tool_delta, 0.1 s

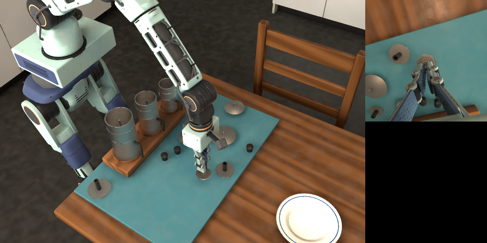R -4 994 735, 1 100 -1, -58 0 -81, 5. Base. Camera 1090, -5 74 68, 100 7 0

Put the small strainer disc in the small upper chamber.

R465476468500499500495
